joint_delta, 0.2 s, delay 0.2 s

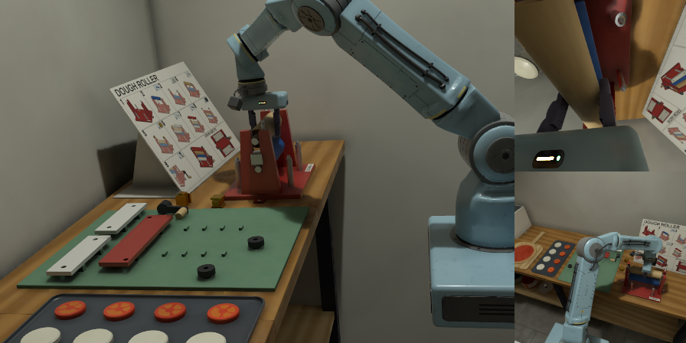R joints -9 42 -54 89 13 80 15, 563 -214 131, 0 0 -100, 100 2 0, 43. Torso joints 497. Base. Camera 189 1203 469, 25 -93 -29, -97 -23 -11

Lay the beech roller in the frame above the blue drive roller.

R504511508514521474500510 B500500500
